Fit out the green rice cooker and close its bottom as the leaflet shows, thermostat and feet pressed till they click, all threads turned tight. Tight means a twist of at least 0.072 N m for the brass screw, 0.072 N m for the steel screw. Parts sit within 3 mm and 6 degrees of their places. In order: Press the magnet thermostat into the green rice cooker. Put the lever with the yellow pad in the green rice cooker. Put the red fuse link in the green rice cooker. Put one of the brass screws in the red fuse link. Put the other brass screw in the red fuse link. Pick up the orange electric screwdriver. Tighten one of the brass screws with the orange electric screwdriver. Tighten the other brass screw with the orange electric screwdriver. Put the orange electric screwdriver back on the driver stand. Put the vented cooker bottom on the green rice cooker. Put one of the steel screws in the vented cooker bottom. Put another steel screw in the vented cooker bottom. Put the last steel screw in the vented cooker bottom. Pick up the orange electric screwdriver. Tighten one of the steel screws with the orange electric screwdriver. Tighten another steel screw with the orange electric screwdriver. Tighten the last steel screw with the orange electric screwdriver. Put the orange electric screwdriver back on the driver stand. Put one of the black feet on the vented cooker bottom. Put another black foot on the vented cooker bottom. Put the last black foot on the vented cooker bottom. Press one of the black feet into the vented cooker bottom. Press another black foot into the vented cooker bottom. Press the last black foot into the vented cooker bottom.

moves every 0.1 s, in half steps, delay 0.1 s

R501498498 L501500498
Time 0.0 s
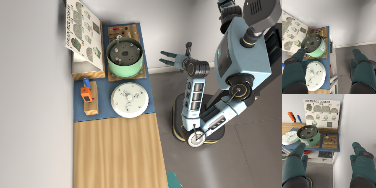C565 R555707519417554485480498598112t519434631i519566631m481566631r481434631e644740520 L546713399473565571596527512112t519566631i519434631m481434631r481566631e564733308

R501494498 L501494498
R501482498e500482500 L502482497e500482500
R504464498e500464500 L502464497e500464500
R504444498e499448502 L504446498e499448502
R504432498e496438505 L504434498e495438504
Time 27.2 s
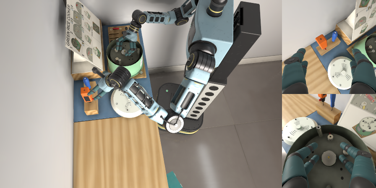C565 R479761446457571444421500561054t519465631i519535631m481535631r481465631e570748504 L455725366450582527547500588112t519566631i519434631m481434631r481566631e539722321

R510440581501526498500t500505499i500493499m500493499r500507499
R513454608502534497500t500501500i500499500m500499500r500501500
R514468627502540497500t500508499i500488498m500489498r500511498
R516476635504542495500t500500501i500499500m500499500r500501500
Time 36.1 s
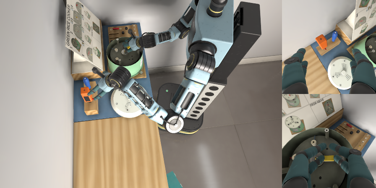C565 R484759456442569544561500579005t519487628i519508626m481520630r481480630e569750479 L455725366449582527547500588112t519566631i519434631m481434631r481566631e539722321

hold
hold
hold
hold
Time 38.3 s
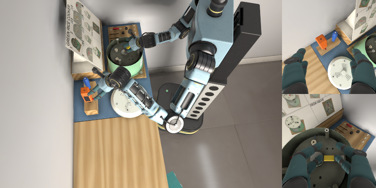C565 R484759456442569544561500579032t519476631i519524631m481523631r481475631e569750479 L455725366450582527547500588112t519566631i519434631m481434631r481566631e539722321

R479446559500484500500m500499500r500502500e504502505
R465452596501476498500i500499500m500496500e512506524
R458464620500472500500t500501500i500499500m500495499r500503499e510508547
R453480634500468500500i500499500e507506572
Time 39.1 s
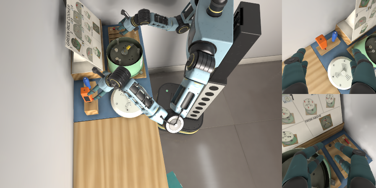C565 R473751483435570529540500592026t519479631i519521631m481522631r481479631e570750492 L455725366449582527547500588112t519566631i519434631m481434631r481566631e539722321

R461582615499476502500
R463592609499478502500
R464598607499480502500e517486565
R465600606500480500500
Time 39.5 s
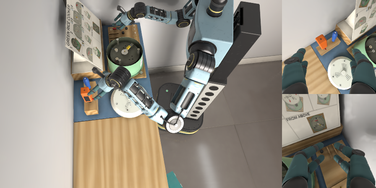C565 R466762501432571519527500596025t519479631i519520631m481520631r481480631e574750503 L455725366449582527547500588112t519566631i519434631m481434631r481566631e539722321

R466598601500480500500
R474584587500484500500
R480564569500488500500
R490542545500492500500
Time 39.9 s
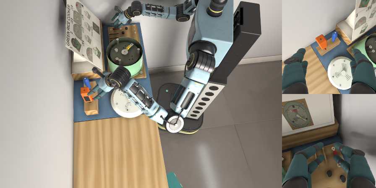C565 R459777516430571512516500599025t519479631i519520631m481520631r481480631e574747512 L455725366449582527547500588112t519566631i519434631m481434631r481566631e539722321

hold
R500510510
hold
hold
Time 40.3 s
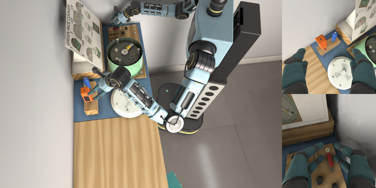C565 R458782522430571509513500599025t519479631i519520631m481520631r481480631e573745514 L455725366449582527547500588112t519566631i519434631m481434631r481566631e539722321

hold
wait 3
R503516500
R504534498
R504548498
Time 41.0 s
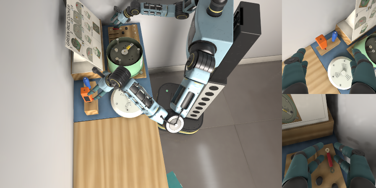C565 R458783522430571509513500599025t519479631i519520631m481520631r481480631e573745514 L455725366449582527547500588112t519566631i519434631m481434631r481566631e539722321

R504550498
R504536498
hold
R503506500497502500500
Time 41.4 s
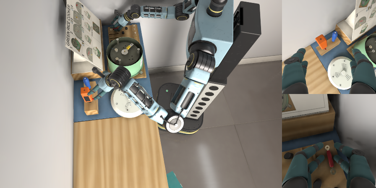C565 R458790522430571509513500599025t519479631i519520631m481520631r481480631e573746513 L455725366449582527547500588112t519566631i519434631m481434631r481566631e539722321

Rt500505500i500495500m500496500r500505500
hold
R502500501500500500500t500506500i500495500m500496500r500505500
Rt500506500i500495500m500496500r500505500
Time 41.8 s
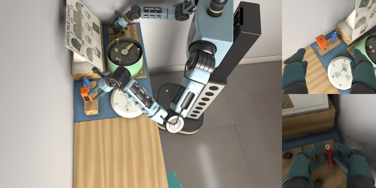C565 R458791521430571509513501599019t519482631i519517631m481518631r481483631e573746512 L455725366449582527547500588112t519566631i519434631m481434631r481566631e539722321

Rt500506500i500495500m500496500r500505500
Rt500506500i500495500m500496500r500505500
Rt500506500i500495500m500496500r500505500
Rt500506500i500495500m500501500r500500499
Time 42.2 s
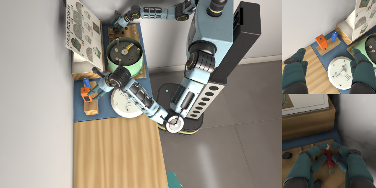C565 R458791521430571509513500599006t519489631i519512631m481514631r481487631e573746512 L455725366449582527547500588112t519566631i519434631m481434631r481566631e539722321

Rt500505500i500495500m500501500r500500499
Ri500495500
Rt500502499i500497499m500495499r500505499
Rt500503498i500496497m500493498r500507498
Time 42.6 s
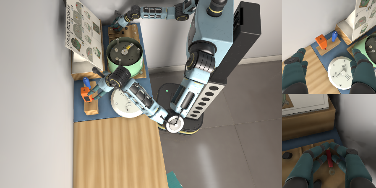C565 R458791521430571509513500599000t519494632i519508632m481515631r481487631e573746512 L455725366450582527547500588112t519566631i519434631m481434631r481566631e539722321

Rt500504498i500495497m500493498r500507498
hold
Rm500494498
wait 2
R503482500
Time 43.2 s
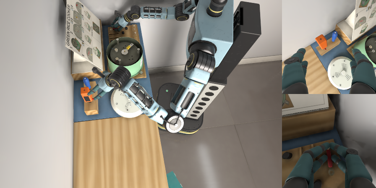C565 R458791522430571509513500599000t519495631i519508631m481513631r481489631e573746512 L455725366449582527547500588112t519566631i519434631m481434631r481566631e539722321

R501460498i500496498
R503430490500494500500e502492521
R505406476500486500500
R507392456500474500500
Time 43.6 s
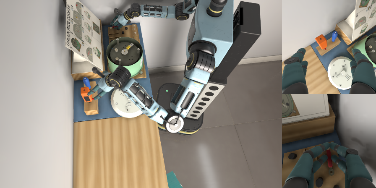C565 R458785521430571508512500599000t519495631i519508631m481513631r481489631e573746513 L455725366450582527547500588112t519566631i519434631m481434631r481566631e539722321

R509386440500464500500
R510384425500456500500t500502498
R510384418500452500500
R510384418500450500500t500502499
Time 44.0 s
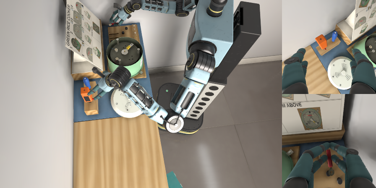C565 R459767511430571496494500600000t519495631i519508631m481513631r481489631e573744518 L455725366450582527547500588112t519566631i519434631m481434631r481566631e539722321

R511384417500450500500
R511384417499450502500
R511384417497450500500
R509384415498450499500
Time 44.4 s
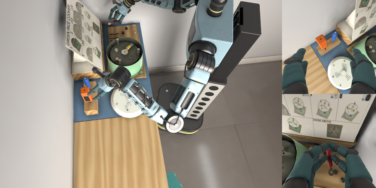C565 R461749498433571478468500595000t519495631i519508630m481513631r481489631e569740521 L455725366449582527547500588112t519566631i519434631m481434631r481566631e539722321

R509388415498450499500
R509404415500450500500
R510424418500448500500i500497499
R510456418499448502500
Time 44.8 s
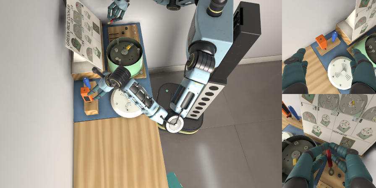C565 R462733484441571461445500583000t519495631i519508630m481513631r481489631e559734522 L455725366449582527547500588112t519566631i519434631m481434631r481566631e539722321

R510486421497448500500t500502499
R511516424497448500500
R511540427498450499500
R511554427500450500500
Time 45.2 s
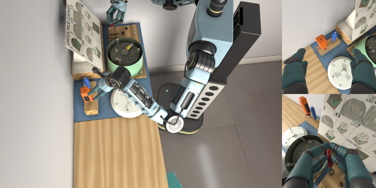C565 R463731471455571446424500565000t519495631i519508631m481513631r481489631e553731519 L455725366449582527547500588112t519566631i519434631m481434631r481566631e539722321

R511560427500450500500
R511564427499450502500
R510564428499450502500
R511564427499450502500
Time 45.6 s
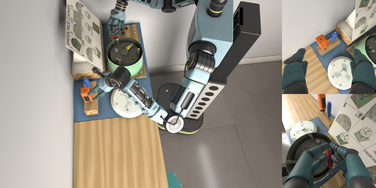C565 R465741459471571436409500542000t519495631i519508631m481513631r481489631e550732514 L455725366449582527547500589112t519566631i519434631m481434631r481566631e539722321

R510564428500450500500
R512562429500452500500
R511558434500456500500
R510548445500462500500
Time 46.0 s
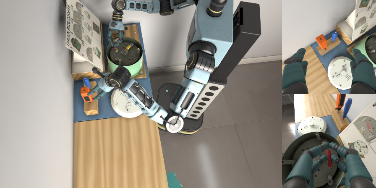C565 R467751448489571430401500516000t519495631i519508631m481513631r481489631e545731507 L455725366449582527547500589112t519566631i519434631m481434631r481566631e539722321

R508536459500472500500
R506522475500482500500
hold
hold
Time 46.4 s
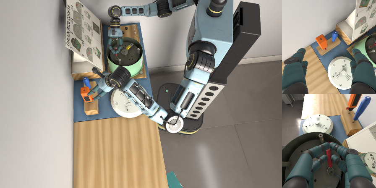C565 R468757441500571429400501500000t519495631i519508631m481513631r481489631e541729501 L455725366450582527547500589112t519566631i519434631m481434631r481566631e539722321

hold
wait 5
R503500502
R503506502502502501500
R505510504
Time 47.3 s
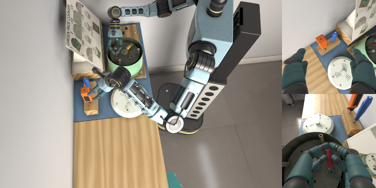C565 R468757441501571429400501500000t519495631i519508631m481513631r481489631e541729500 L455725366450582527547500588112t519566631i519434631m481434631r481566631e539722321

R505512504
R505514504
hold
hold
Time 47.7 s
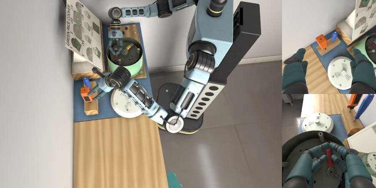C565 R468760441500571430400500501000t519495631i519508631m481513631r481489631e541729501 L455725366450582527547500588112t519566631i519434631m481434631r481566631e539722321

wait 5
Rt500501499i500498498m500495498r500505498
Rt500494500i500503500m500499499r500500499
Rt500488500i500509500m500503500r500495500
Rt500487501i500511501m500505500r500494500
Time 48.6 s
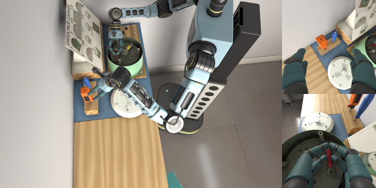C565 R468760441500571430400500501000t519494630i519508630m481513631r481488631e542730501 L455725366450582527547500588112t519566631i519434631m481434631r481566631e539722321

Rm500505500r500494500
Rt500496500m500503500r500497500
Ri500501500
hold
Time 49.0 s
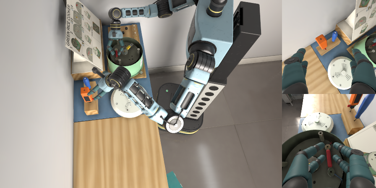C565 R468760441500571430400500501021t519481631i519519631m481518631r481482631e542730501 L455725366450582527547500588112t519566631i519434631m481434631r481566631e539722321

Rt500501500
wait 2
R502496501 L503494502
R502484501e498480503 L503482502e499484502
R502466501e498464503 L503464502e499466502
R503446502e498448503 L502446501e497450500
R503434502e497442500 L504434501e494442501
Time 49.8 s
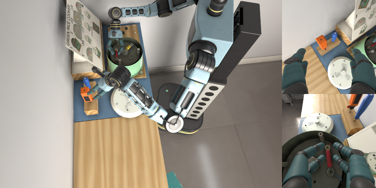C565 R468758441500571430400500501020t519482631i519519631m481518631r481482631e541728501 L455723366450582527547500588112t519566631i519434631m481434631r481566631e539720321

R503432502e497442500 L504434501e494440501
R503438502e498444499 L504438501e496444502
R502444501e498444499 L502444501e497444500
R502446501e498444499 L502446501e499446502
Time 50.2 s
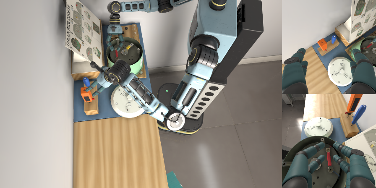C565 R468748441500571430400500501020t519482631i519519631m481518631r481482631e541719501 L456713366449582527547500588112t519566631i519434631m481434631r481566631e539711321

R503446500e498444499 L502446501e499446502
R504454501e500446497 L503454502e503450502
R503470502e502460497 L503470502e504462501
Re501476496 L503484502e503478502
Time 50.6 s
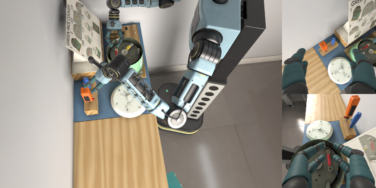C565 R468740441500571430400500501020t519482631i519519631m481518631r481482631e541710501 L455705366450582527547500588112t519566631i519434631m481434631r481566631e539703321

hold
hold
hold
hold
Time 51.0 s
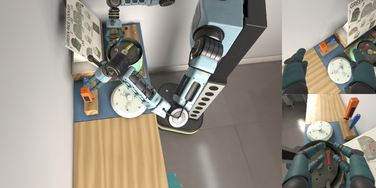C565 R468739441500571430400500501020t519482631i519519631m481518631r481482631e542708501 L455703366450582527547500588112t519566631i519434631m481434631r481566631e539700321

hold
Rt500498501i500501501m500502501r500498501
Rt500488503i500512503m500512503r500488503
Rt500471504i500529504m500529504r500471504
Rt500460500i500541500m500541500r500459500
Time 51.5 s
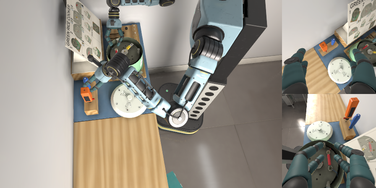C565 R468738441500571430400500501032t519475633i519524633m481524633r481477633e542708501 L455703366450582527547500588112t519566631i519434631m481434631r481566631e539700321

Rt500464497i500538497m500538497r500462497
hold
Ri500512497
hold
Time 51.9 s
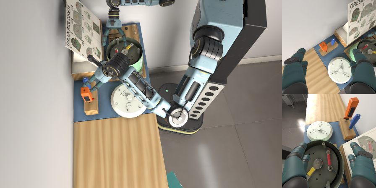C565 R468738441500571430400500501111t519436632i519563632m481563632r481437632e542708501 L455703366450582527547500588112t519566631i519434631m481434631r481566631e539700321

hold
R507500507503504500500t500510500i500490500m500489500r500511500
R514502515504506498500t500511500i500489500m500488500r500512500
R518506523507510497500t500511500i500489500m500489500r500512500
R522508528508512496500t500510499i500490499m500490499r500511499
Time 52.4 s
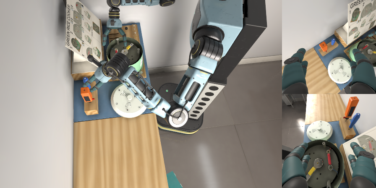C565 R468739442499572431400501502100t519442632i519559632m481558632r481442632e542708502 L455703366450582527547500588112t519566631i519434631m481434631r481566631e539700321

R526510536509514494500t500510500i500490500m500489500r500511499
R528512543511518491500t500511495i500490497m500489495r500511493
R532514548514520491500t500512488i500489491m500488489r500513487
R535516550516522492500t500516483i500487486m500484484r500517483
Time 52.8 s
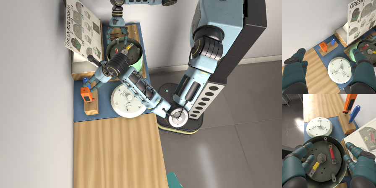C565 R472740447496575434401503510076t519455631i519547631m481546631r481455630e546711506 L455703366450582527547500588112t519566631i519434631m481434631r481566631e539700321

R536516553517522490500t500514484i500484483m500485484r500514485
R537516554517522490500t500510489i500487486m500488488r500510489
R536518556515524489500t500509493i500490490m500492491r500508493
R537518554517524490500t500509497i500492494m500492495r500508496
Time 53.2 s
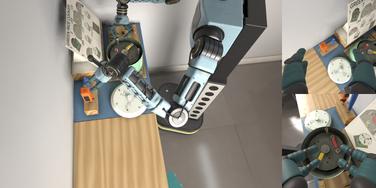C565 R477743455492581442403507522041t519472612i519530615m481529614r481472613e552713512 L455703366450582527547500588112t519566631i519434631m481434631r481566631e539700321

R537518554517524490500t500509499i500492497m500492497r500509498
R537516554517524490500t500505500i500492498m500495499r500505499
R536518556517522490500t500503500i500494499m500495500r500504500
R535518555515522489500t500501499i500498499m500498499r500502499
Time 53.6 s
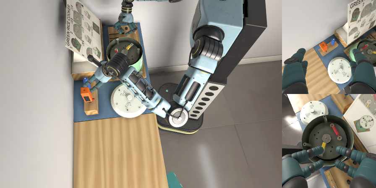C565 R482746464490586451407509536023t519482609i519521610m481520609r481480609e558715517 L455703366450582527547500588112t519566631i519434631m481434631r481566631e539700321

R535518555517524490500t500502499i500498499m500497499r500503499
R536518553517524490500t500501500i500499500m500498500r500501500
R536520553517524490500t500500501
R535522550517524490500
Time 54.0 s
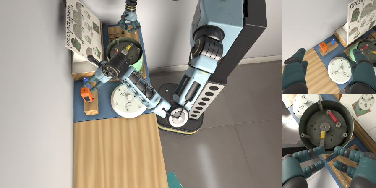C565 R487749472489591460413510548018t519484609i519518609m481517609r481483608e563715521 L455703366450582527547500588112t519566631i519434631m481434631r481566631e539700321

R534528552517524490500t500499500
R532532548517522490500
R530540547517522490500
R531546542517522490500
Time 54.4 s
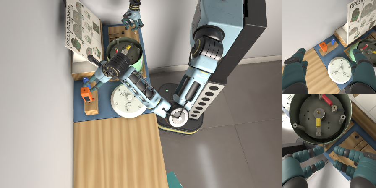C565 R492754480489595470421510560018t519483609i519517609m481517609r481483609e568716525 L455703366450582527547500588112t519566631i519434631m481434631r481566631e539700321

R529554538517524490500
R525564533517524490500
R524570532517524490500
R522574528517522490500e510506497
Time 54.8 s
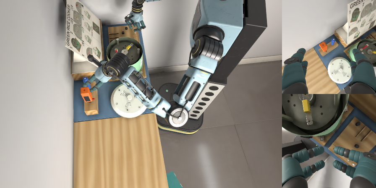C565 R496762487491598480429508570018t519483609i519517609m481517609r481483609e572716526 L455703366450582527547500588112t519566631i519434631m481434631r481566631e539700321

R520578527517522490500
R520580524516522492500
R518580523513520492500
R518578520513520492500
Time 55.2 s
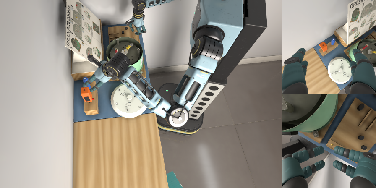C565 R499774491495599490439505579018t519483609i519517609m481517609r481483609e574718525 L455703366450582527547500588112t519566631i519434631m481434631r481566631e539700321

R518578520513518492500
R517576517512516494500
R512568514510512497500
R509558509507508497500
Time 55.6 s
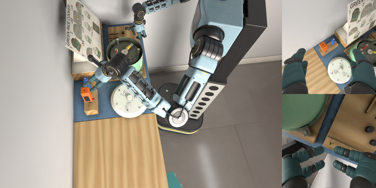C565 R502787495499600497447502585018t519483609i519517609m481517609r481483609e574720522 L455703366449582527547500588112t519566631i519434631m481434631r481566631e539700321

R505548506
R505538504503502500500
R503528502
R503518502
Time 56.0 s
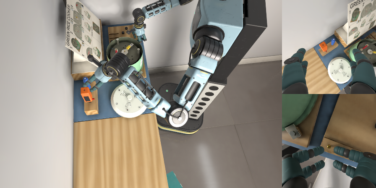C565 R502795496500600500450500587018t519483609i519517609m481517609r481483609e573721519 L455703366449582527547500588112t519566631i519434631m481434631r481566631e539700321

R502510501
R502506501
hold
hold
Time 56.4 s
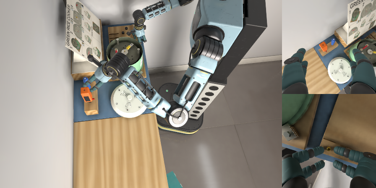C565 R503798496500600500450500587018t519483609i519517609m481517609r481483609e573722518 L455703366449582527547500588112t519566631i519434631m481434631r481566631e539700321

hold
hold
hold
R503500500
R503502500
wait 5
R502498501t500500501i500499501
R502494501
R502488501
R502486501
